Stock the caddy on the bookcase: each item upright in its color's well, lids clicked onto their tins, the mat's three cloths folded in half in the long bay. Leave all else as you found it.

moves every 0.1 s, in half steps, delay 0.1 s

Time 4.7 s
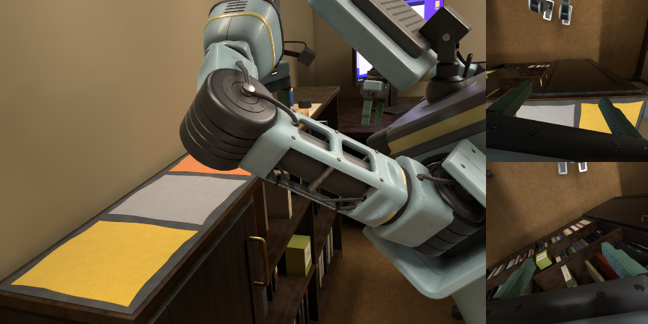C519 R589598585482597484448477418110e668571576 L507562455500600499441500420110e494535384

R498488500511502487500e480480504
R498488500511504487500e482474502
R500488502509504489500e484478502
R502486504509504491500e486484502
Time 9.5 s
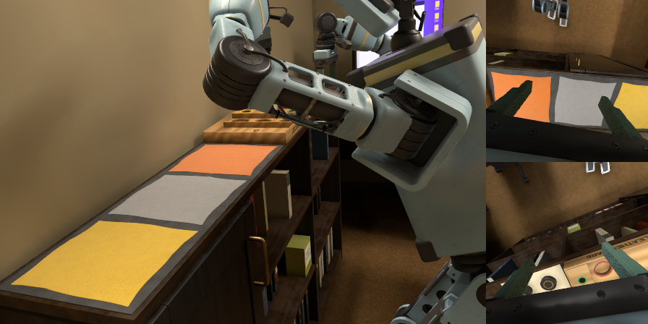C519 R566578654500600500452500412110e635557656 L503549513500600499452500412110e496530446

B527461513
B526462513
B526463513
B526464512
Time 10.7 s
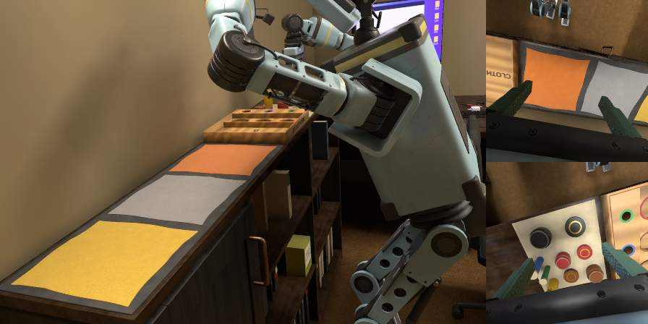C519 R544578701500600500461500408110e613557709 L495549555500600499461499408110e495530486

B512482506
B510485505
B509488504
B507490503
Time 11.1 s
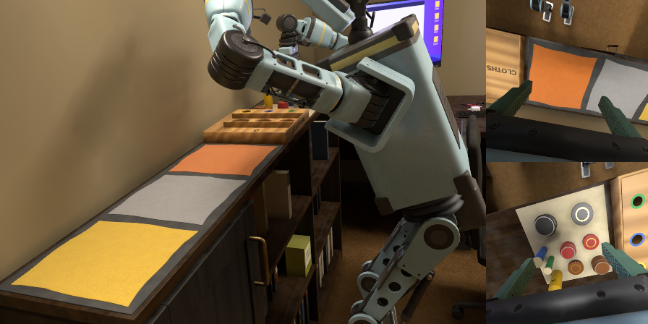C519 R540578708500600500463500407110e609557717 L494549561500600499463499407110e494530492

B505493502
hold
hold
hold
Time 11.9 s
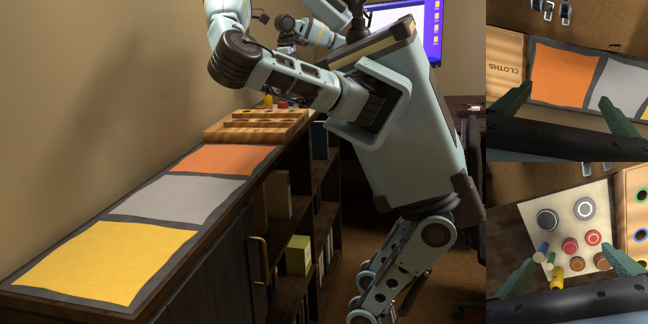C519 R539578710500600500463500407110e608557719 L493549562500600499463499407110e494530494

R502510518500500500476
R503518530
R505524542500500500476
R506526548
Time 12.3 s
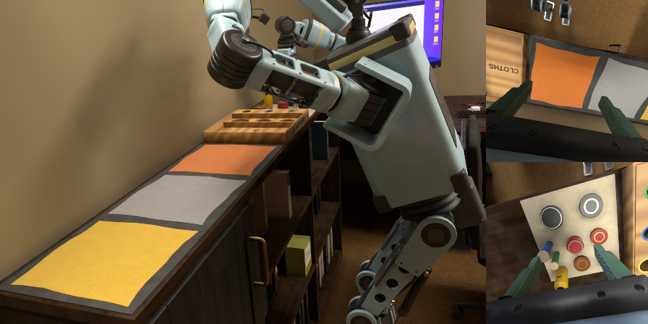C519 R539581716500600500463500407072e610558719 L493549562500600499463499407110e494530494

R504526548500498500482
R503524544
R505522540500500500493
R503516530
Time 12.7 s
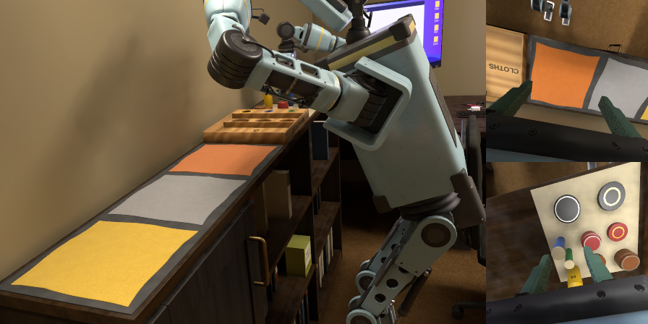C519 R540586726500600500464500407048e612560719 L493549562500600499463499407110e494530494

R502512520
R499506510
hold
hold
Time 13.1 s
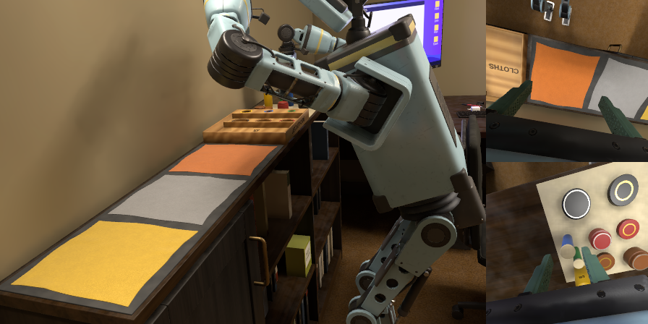C519 R541588728500600500464500407048e612560719 L493549562500600499463499407110e494530494

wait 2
R500510500
R500522498
R502536498
R502542498
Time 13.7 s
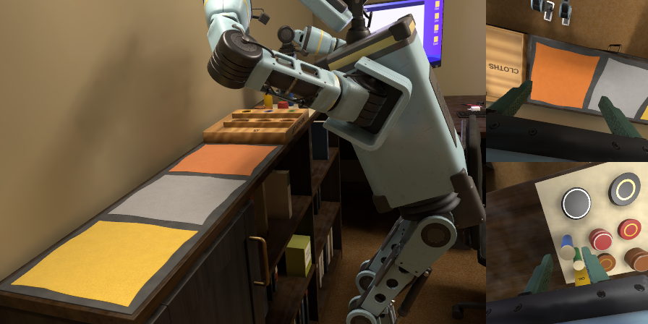C519 R540591728500600500464500407048e613562719 L493549562500600499463499407110e494530494

R500534500
R500524500
R500512500502498500500
hold
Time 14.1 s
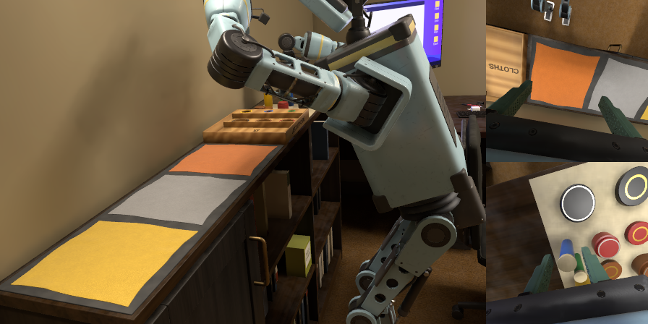C519 R541598728500600500464500407048e615563719 L493549562500600499463499407110e494530494

R500500500500500500500
hold
R500500500500500500497
hold
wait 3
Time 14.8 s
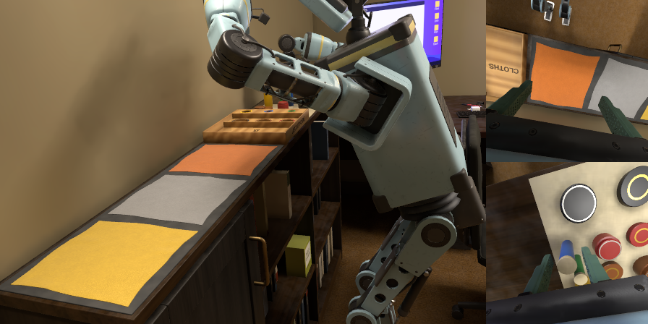C519 R541598728500600500464500407047e615563719 L493549562500600499463499407110e494530494

R500500500500500500497
hold
R500500500500500500497
hold
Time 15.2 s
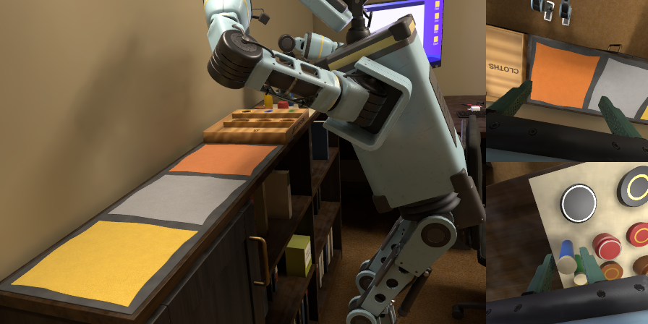C519 R541598728500600500464500407039e615563719 L493549562500600499463499407110e494530494

R500500500500500500497
hold
R500500500500500500497
hold
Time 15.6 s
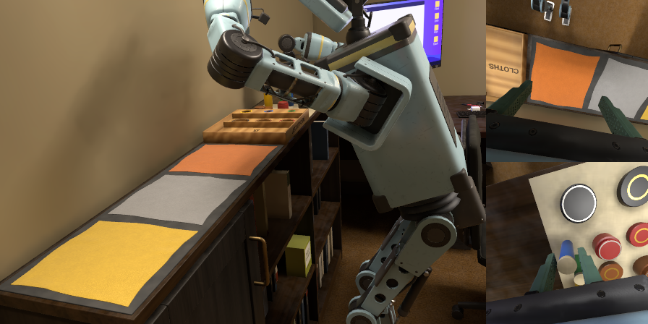C519 R541598728500600500464500407033e615563719 L493549562500600499463499407110e494530494

R500500500500500500497
hold
R500500500500500500497
hold
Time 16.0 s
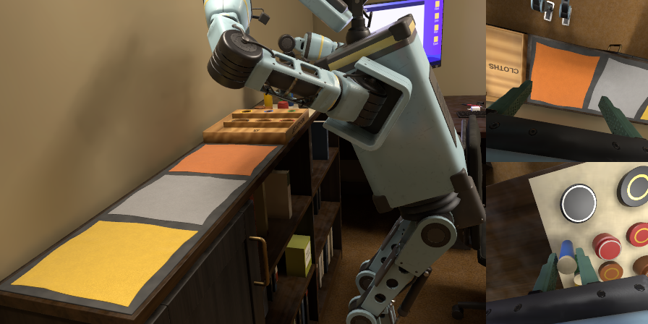C519 R541598728500600500464500407027e615563719 L493549562500600499463499407110e494530494

R500500500500500500497
hold
R500500500500500500497
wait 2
R500482500
R500460498
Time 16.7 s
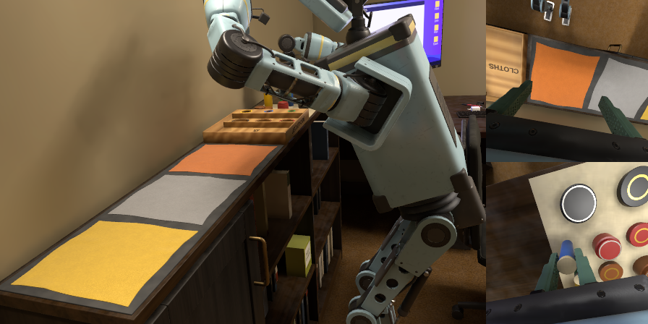C519 R541597728500600500464500407026e615563719 L493549562500600499463499407110e494530494

R497438492
R494426481498502500500e474476499
R483440456e468476498
R472464431e466486498
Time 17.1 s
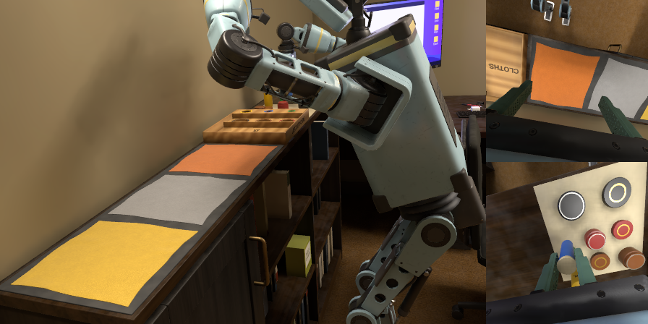C519 R539583723500600500464499407026e610559719 L493548562500600499463499407110e494529494

R464488418e457492497
R462496414e455490495
R461496412500500500500e457480493
R463502412e457476491
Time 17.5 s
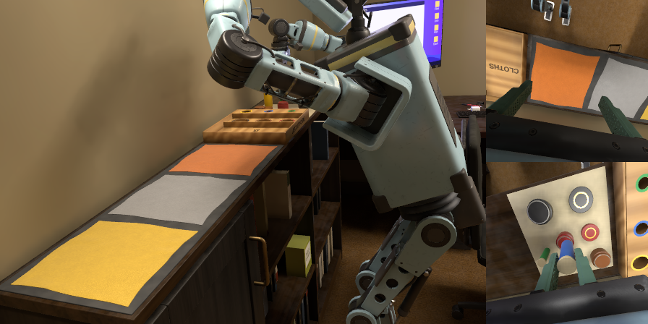C519 R531581705500600500464500407026e601556718 L493548562500600499463499407110e494529494

R462502414e452470487
R462500414
R464500414
R462500416
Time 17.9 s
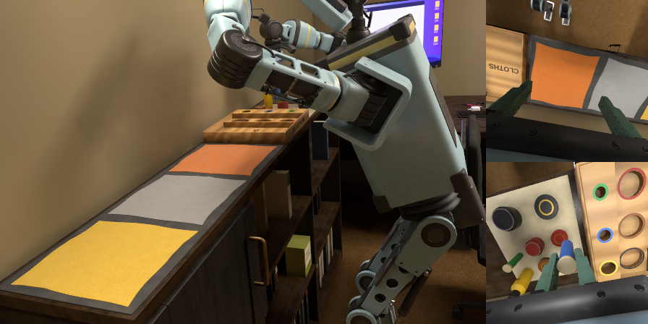C519 R523582686500600500464500407026e589551715 L493549562500600499463499407110e494530494

R462506420
R468512431
R477520456e468496486
R486524482
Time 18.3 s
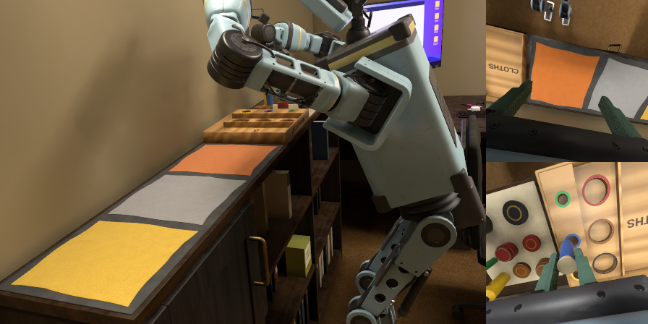C519 R515584672500600500464500407026e578551711 L493549562500600499463499407110e494530494

R496516496
R500506500
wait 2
R500502500
R500506500
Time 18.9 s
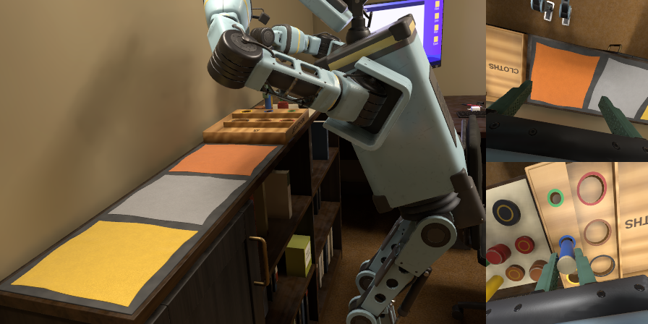C519 R515586672500600499464500407026e578551711 L493549562500600499463499407110e494530494

R500510500
R500512500
R500512500
R500512500
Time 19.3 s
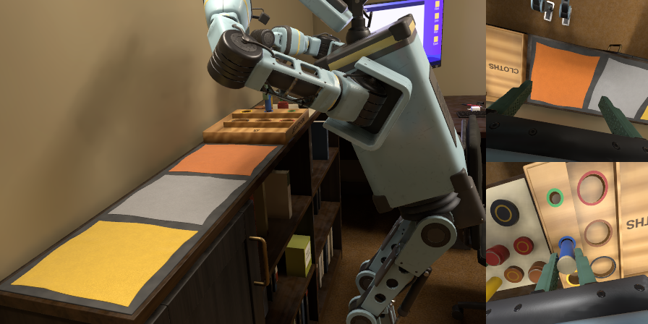C519 R515588671500600499464499407026e578552711 L493549562500600499463499407110e494530494

R500512500
R500512500
R500512500
R502512500
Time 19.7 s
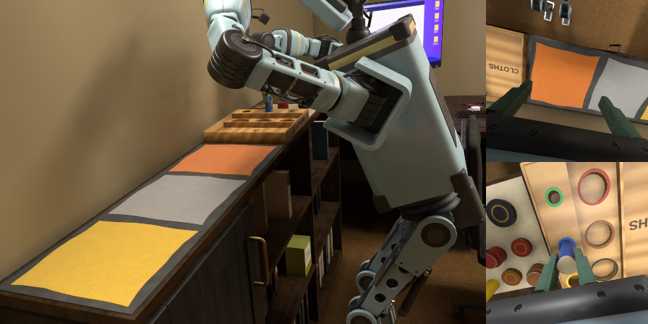C519 R515591671500600499464499407026e578553712 L493549562500600499463499407110e494530494

R502510500
R500510500
R498512500
R500512500
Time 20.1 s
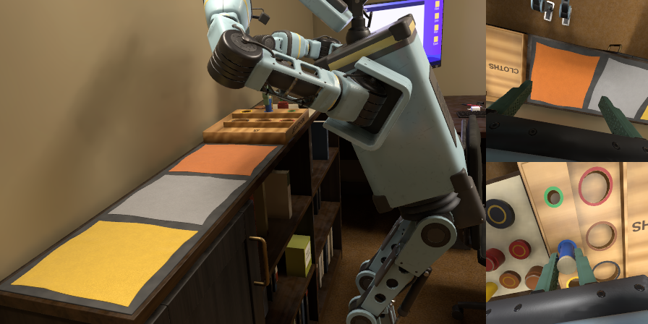C519 R515593671500600499464500407026e579555712 L493549562500600499463499407110e494530494

R500510500
R500510500
R500512500
R500512500
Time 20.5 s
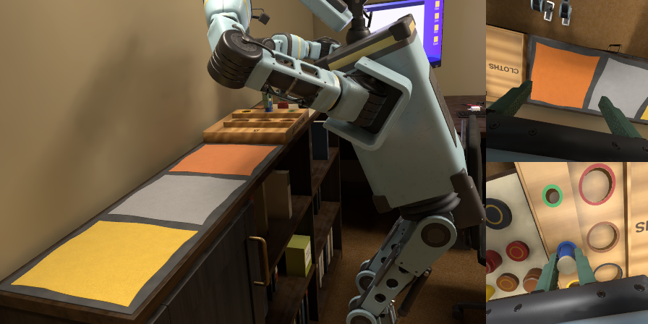C519 R515596671500600499464499407026e579556712 L493549562500600499463499407110e494530494

R500510500
R500500500
hold
hold
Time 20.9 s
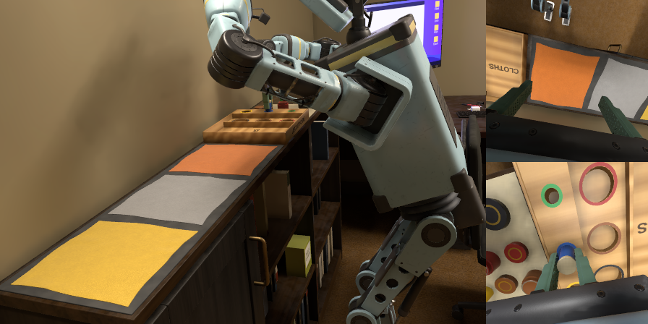C519 R515597671500600499464500407026e579556712 L493549562500600499463499407110e494530494

hold
hold
hold
R500500500500500500518
hold
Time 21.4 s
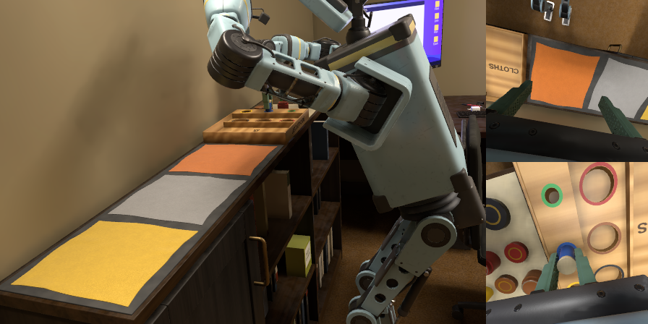C519 R515597671500600499464499407036e579556712 L493549562500600499463499407110e494530494

hold
hold
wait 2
R500482498
R500462500
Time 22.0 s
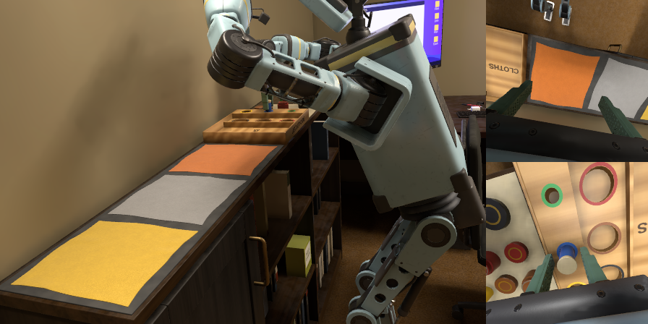C519 R515595671500600499464499407044e579556712 L493549562500600499463499407110e494530494

R503442508502502500500
R505434522502504500500
R514452547500510500500
R521480574500516500500
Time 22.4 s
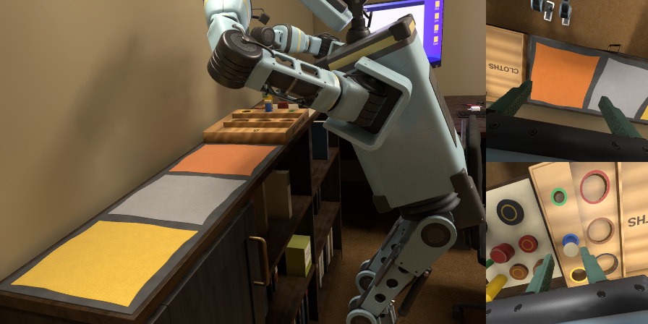C519 R516583676500600500460500408044e581551712 L493549562500600499463500407110e494530494

R526498588500518500500
R526502588500520500500e552504518
R526502588502520500500e554500516
R524500588502520500500
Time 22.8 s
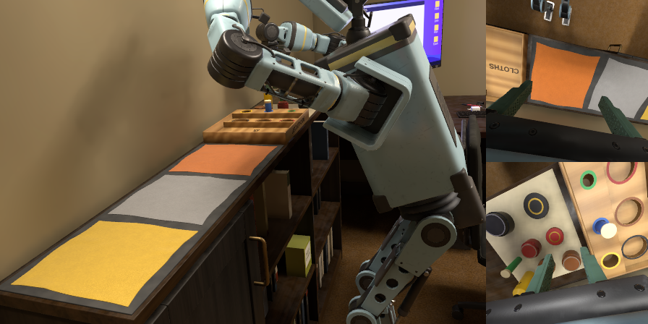C519 R522583695500600500447500415044e592552716 L493549562500600499463499407110e494529494

R524502588500518500500
R526504588500520500500
R526502588500520500500
R524504586502518500497
